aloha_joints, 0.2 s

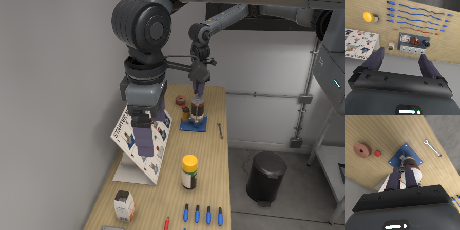R joints 85 56 -103 97 -73 -5 75, 472 -342 164, 0 0 -100, -83 56 0, 19. L joints 141 36 -135 90 -80 39 131, 518 322 479, 0 0 -100, 0 100 0, 94. Torso joints 761. Base. Camera 407 676 797, 15 -78 -60, -99 -17 -3
[2.456, 0.627, -2.362, 1.568, -1.401, 0.676, 2.287, 1.00, 1.490, 0.969, -1.798, 1.697, -1.283, -0.082, 1.312, 0.20, 0.761, 0.000, 0.000, 0.000]

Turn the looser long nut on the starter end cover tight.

[2.456, 0.627, -2.362, 1.568, -1.401, 0.676, 2.287, 1.00, 1.507, 0.976, -1.790, 1.714, -1.304, -0.074, 1.314, 0.20, 0.761, 0.000, 0.000, 0.000]
